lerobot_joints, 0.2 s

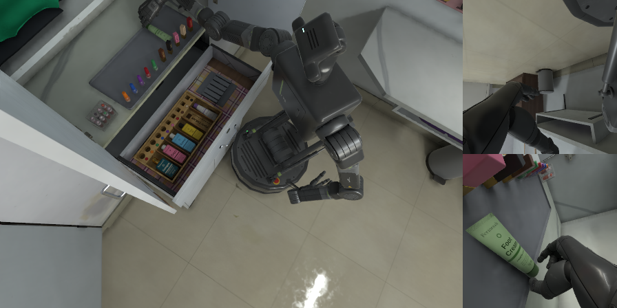R joints 40 56 51 37 52 -80 -110, 414 -790 756, 34 -36 -87, 84 52 12, 20, tips 15 23 124, 15 71 125, 6 44 74, -10 40 66, -21 39 59. L joints -13 32 -33 72 43 -112 45, -105 310 497, -92 -21 34, 40 -46 80, 96, tips 15 12 123, 21 -106 124, 4 -106 125, -13 -107 122, -28 -104 102. Torso joints 173. Base. Camera 574 274 1815, -20 -23 -95, -88 47 7
{"right_j1.pos": 40.0, "right_j2.pos": 55.8, "right_j3.pos": 50.6, "right_j4.pos": 37.1, "right_j5.pos": 52.5, "right_j6.pos": -80.1, "right_j7.pos": -109.7, "right_grip.pos": 21, "right_thumb_x.pos": 15.4, "right_thumb_y.pos": 22.7, "right_thumb_z.pos": 123.9, "right_index_x.pos": 15.5, "right_index_y.pos": 71.2, "right_index_z.pos": 125.1, "right_middle_x.pos": 6.2, "right_middle_y.pos": 43.7, "right_middle_z.pos": 73.6, "right_ring_x.pos": -9.7, "right_ring_y.pos": 40.1, "right_ring_z.pos": 65.6, "right_little_x.pos": -20.9, "right_little_y.pos": 39.3, "right_little_z.pos": 59.1, "left_j1.pos": -12.6, "left_j2.pos": 32.3, "left_j3.pos": -33.3, "left_j4.pos": 72.4, "left_j5.pos": 42.8, "left_j6.pos": -112.0, "left_j7.pos": 44.8, "left_grip.pos": 100, "left_thumb_x.pos": 15.1, "left_thumb_y.pos": 12.0, "left_thumb_z.pos": 123.1, "left_index_x.pos": 21.1, "left_index_y.pos": -105.7, "left_index_z.pos": 124.2, "left_middle_x.pos": 4.0, "left_middle_y.pos": -106.2, "left_middle_z.pos": 125.3, "left_ring_x.pos": -12.5, "left_ring_y.pos": -106.9, "left_ring_z.pos": 121.6, "left_little_x.pos": -28.1, "left_little_y.pos": -104.4, "left_little_z.pos": 102.2, "t1.pos": 172.9, "forward.pos": 0.0, "left.pos": 0.0, "turn_left.pos": 0.0}

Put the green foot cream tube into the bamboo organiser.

{"right_j1.pos": 39.8, "right_j2.pos": 55.6, "right_j3.pos": 50.8, "right_j4.pos": 35.4, "right_j5.pos": 52.7, "right_j6.pos": -78.8, "right_j7.pos": -111.3, "right_grip.pos": 6, "right_thumb_x.pos": 15.4, "right_thumb_y.pos": 30.1, "right_thumb_z.pos": 122.9, "right_index_x.pos": 16.0, "right_index_y.pos": 63.2, "right_index_z.pos": 124.0, "right_middle_x.pos": 6.2, "right_middle_y.pos": 43.9, "right_middle_z.pos": 72.7, "right_ring_x.pos": -9.8, "right_ring_y.pos": 40.6, "right_ring_z.pos": 64.9, "right_little_x.pos": -21.0, "right_little_y.pos": 39.5, "right_little_z.pos": 58.7, "left_j1.pos": -12.6, "left_j2.pos": 32.3, "left_j3.pos": -33.3, "left_j4.pos": 72.3, "left_j5.pos": 42.7, "left_j6.pos": -111.9, "left_j7.pos": 44.8, "left_grip.pos": 100, "left_thumb_x.pos": 15.1, "left_thumb_y.pos": 12.0, "left_thumb_z.pos": 123.1, "left_index_x.pos": 21.1, "left_index_y.pos": -105.7, "left_index_z.pos": 124.2, "left_middle_x.pos": 4.0, "left_middle_y.pos": -106.2, "left_middle_z.pos": 125.3, "left_ring_x.pos": -12.5, "left_ring_y.pos": -106.9, "left_ring_z.pos": 121.6, "left_little_x.pos": -28.1, "left_little_y.pos": -104.4, "left_little_z.pos": 102.2, "t1.pos": 173.0, "forward.pos": 0.2, "left.pos": 0.2, "turn_left.pos": 0.0}
